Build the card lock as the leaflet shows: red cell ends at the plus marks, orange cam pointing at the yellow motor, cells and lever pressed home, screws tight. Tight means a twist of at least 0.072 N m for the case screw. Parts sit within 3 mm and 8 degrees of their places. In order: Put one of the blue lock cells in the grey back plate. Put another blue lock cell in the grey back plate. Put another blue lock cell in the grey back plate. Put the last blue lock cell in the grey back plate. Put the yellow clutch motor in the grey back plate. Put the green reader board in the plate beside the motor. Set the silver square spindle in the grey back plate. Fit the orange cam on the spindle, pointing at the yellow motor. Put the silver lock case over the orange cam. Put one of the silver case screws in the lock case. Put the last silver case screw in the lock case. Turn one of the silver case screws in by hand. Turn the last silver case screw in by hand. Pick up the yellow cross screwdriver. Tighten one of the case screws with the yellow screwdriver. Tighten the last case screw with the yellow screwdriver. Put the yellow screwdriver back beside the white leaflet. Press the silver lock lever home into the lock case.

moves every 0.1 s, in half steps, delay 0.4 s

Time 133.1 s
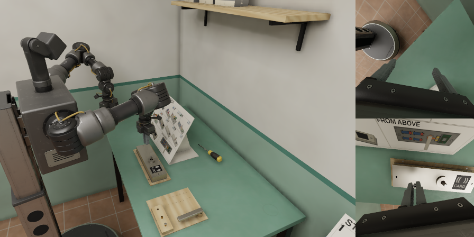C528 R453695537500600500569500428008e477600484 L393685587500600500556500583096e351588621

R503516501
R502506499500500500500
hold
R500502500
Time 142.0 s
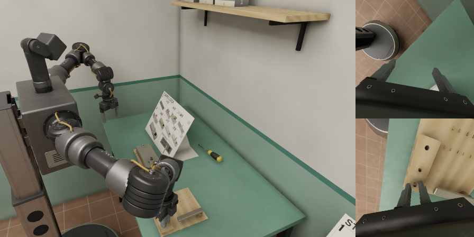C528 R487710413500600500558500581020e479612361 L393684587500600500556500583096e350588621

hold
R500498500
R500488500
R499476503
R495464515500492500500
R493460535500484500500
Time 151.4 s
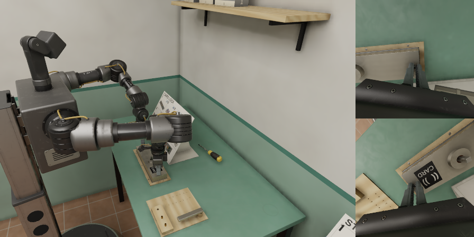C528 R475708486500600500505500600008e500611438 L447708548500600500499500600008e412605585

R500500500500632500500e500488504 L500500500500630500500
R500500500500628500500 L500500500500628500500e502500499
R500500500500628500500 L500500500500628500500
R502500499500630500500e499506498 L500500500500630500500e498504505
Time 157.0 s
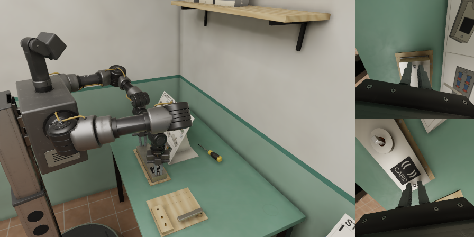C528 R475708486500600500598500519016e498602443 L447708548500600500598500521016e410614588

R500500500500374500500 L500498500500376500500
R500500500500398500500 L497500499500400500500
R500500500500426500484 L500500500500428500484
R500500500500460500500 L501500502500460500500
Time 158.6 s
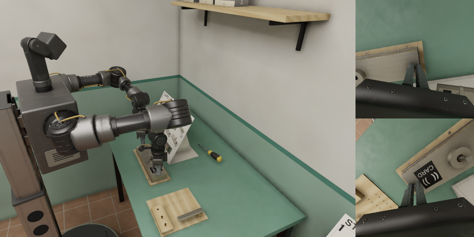C528 R475708486500600500507500600008e498600443 L447708548500600500507500600007e410615589

R500500500500630500500 L500500500500630500500
R500500500500630500500 L500500500500628500500
R500500500500630500500e501510493 L500500500500630500500e510470483
R500500500500630500500 L500500500500630500500
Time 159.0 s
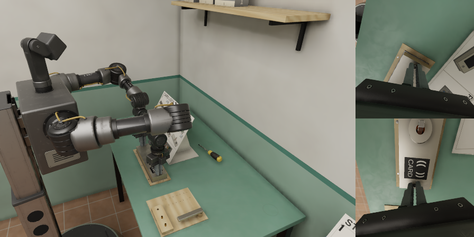C528 R475708486500600500581500559008e498603442 L447708548500600500581500558007e411610587

R500500500500630500500 L500500500500630500500
R502500499500630500500 L500500500500630500500
R502500499499630498500e502512495 L500500500500632500500
R502500499499630498500 L500500500500630500500e503486492
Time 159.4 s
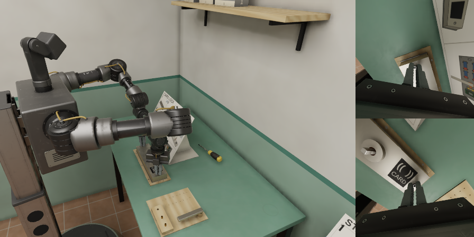C528 R475708486500600500597500474008e499606440 L447708547500600499596500474008e413604585

R502500499499630498500 L500500500500628500500e501498497
R502500499500630500500 L500500500500628500500e500500500
R502500499500630500500 L500500500500630500500e500500500
R502500499500630500500 L502500499500630500500e500498500
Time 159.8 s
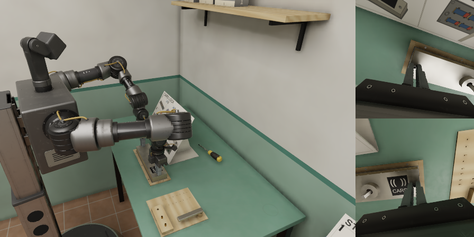C528 R475708486500600500541500409008e499609439 L447708548499600500540500408008e414599581

R502500499499630498500 L502500499500630500500e499502503
R502500499500630500500 L502500499500628500500
R502500499500628500500e500498500 L502500499500628500500e499504503
R501500497500630500500e500488504 L502500499500630500500
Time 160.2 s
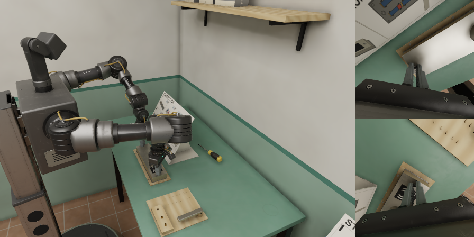C528 R475708486500600500455500411008e500612438 L447708548499600501455500411008e414598581

R501500497498630501500 L499500498498632501500e499504503
R501500497498630501500 L499500498498630501500
R501500497500624500500 L499500498500624500500
R499500498500602500500e500510496 L499500498500602500500
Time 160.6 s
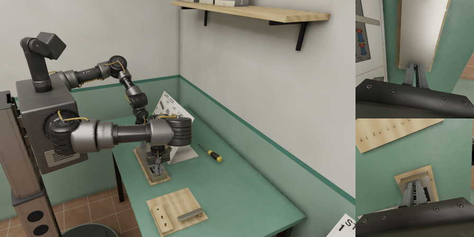C528 R475708486500600500402500478008e500614437 L447708548500600501402500478008e415598580

R499500498500572500500 L499500498500574500500
R499500498500540500500 L499500498500540500500
R499500498500516500500 L499500498500516500500
hold
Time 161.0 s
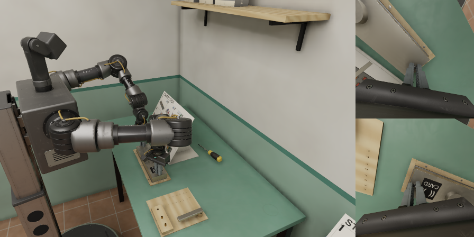C528 R475708486500600500420500560008e500614437 L447708548501600500420500560008e415596580

hold
R499500498500500500510 L499500498500500500510
R499500498500500500508 L499500498500500500508
hold
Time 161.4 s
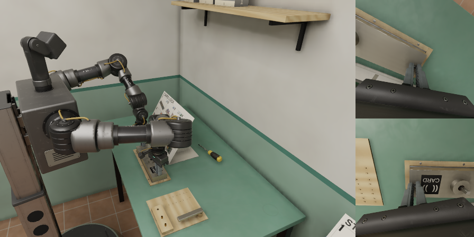C528 R475708486500600500438500578008e500615436 L447708548501600500438500578008e416594578

hold
R499498503500492500500 L501500502500492500500
R499498503500456500500 L501500502500458500500
R501500502500418500500e499486509 L499498503500418500500
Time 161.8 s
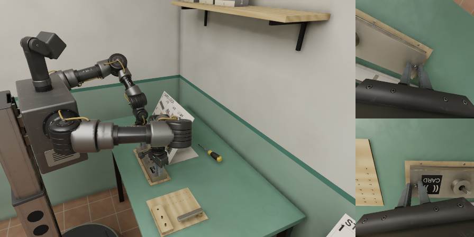C528 R475708486500600500438500578018e500615436 L447708547501600500438500579016e416594578

R500500500500388500500 L498498501500388500500
R499500498500376500500 L500500500500374500500
R499498498500372500500 L500500500500372500500
R501500497499370498500e499484509 L500500500500370500500
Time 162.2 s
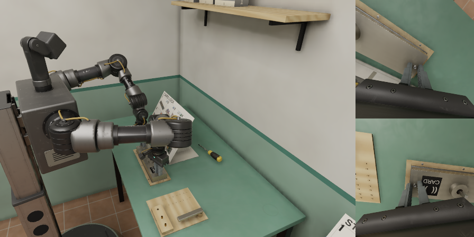C528 R475708486500600500425500566016e500615436 L447708547500600500425500567016e415595579

R500500500499368498500 L499500498500370500500
R501500502500370500500 L500500500500370500500
R498500501500370500500e499484507 L500500500500370500500
R500498500500372500500 L500500500500372500500
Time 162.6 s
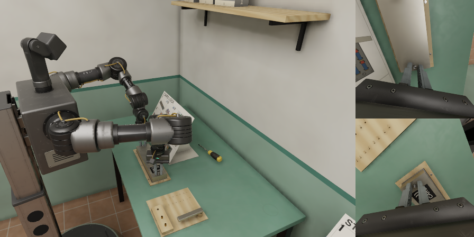C528 R475708486500600500401500488016e500613437 L447708548500600501401500488016e414601582

R500498500500370500500 L500500500500370500500
R500500500500368500500 L500500500502370499500
R500500500500370500500e499484507 L500500500502370499500e496522506
R500500500500370500500 L500500500500370500500
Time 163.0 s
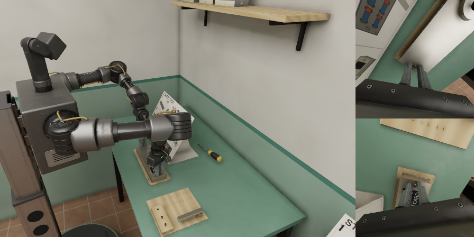C528 R475708486500600500446500416016e499610439 L447708548499600500446500416016e412607586

R499500498500370500500 L500500500500370500500e495508504
R498500501500370500500 L497502499500370500500e500502500
R500498500500372500500 L499500498500372500500e500498500
R500498500500370500500 L499500498500372500500e502502499
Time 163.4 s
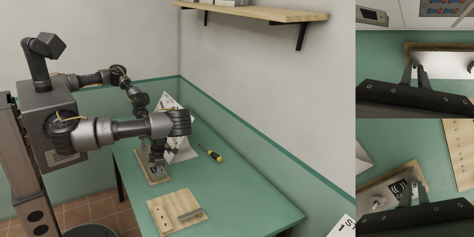C528 R475708486500600500532500405016e499607440 L447708548500600500531500405016e411612588

R499500498500370500500 L500500500500370500500e500502500
R500498500500370500500e500496500 L500498500500370500500e502494499
R500500500500372500500 L500500500500372500500
R500502500500370500500 L500500500500370500500e500498500
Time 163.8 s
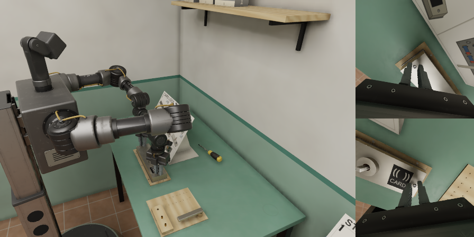C528 R475708486500600500594500465016e499604442 L447708547500600500593500464016e410614588

R500500500500370500500 L500498500500370500500e502500499
R500498500500370500500e502504495 L500498500500372500500e502494499
R500498500500370500500 L500500500500372500500e501500497
R500500500500376500500e502506495 L500500500500376500500
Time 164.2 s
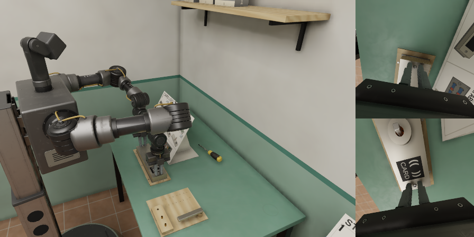C528 R475708486500600500586500551016e498603442 L447708547500600500587500550016e410614588

R500502500500398500500 L500502500500398500500e495512504
R497502499498426501484 L498502501498426501484
R501496502500460500500 L500496500500460500500
L497500499500484500500
